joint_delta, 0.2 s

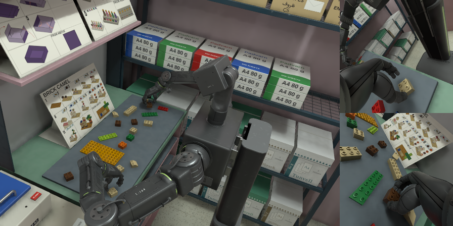R joints 91 75 -113 70 132 -45 -61, 519 -494 52, 0 0 -100, 82 57 0, 26, tips 13 20 104, 20 58 105, 5 58 105, -8 33 51, -18 33 46. L joints 69 64 -84 117 111 -67 -71, 365 177 61, 0 0 -100, 42 91 0, 43, tips 13 -11 104, 20 -67 106, 5 -67 105, -8 -33 55, -18 -33 50. Torso joints 739. Base. Camera -49 920 1024, 24 -80 -56, -92 -38 14

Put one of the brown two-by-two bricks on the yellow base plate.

R559516466659327576750486t500512497i499494498m500493497r500500498l500500498 L500500500499500500500499t500499500i500500500m500500500r500500500l500499500 B500500500
